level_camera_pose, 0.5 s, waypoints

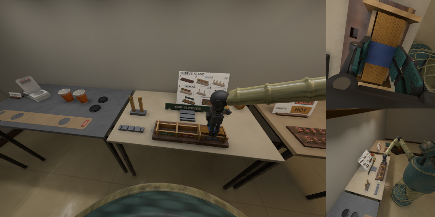R 306 542 422, 13 99 -2, -13 -1 -99, 48. Base. Camera 1444, 0 66 75, 100 0 0
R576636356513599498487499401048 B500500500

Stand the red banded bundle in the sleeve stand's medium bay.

R576633356513599498487499401062
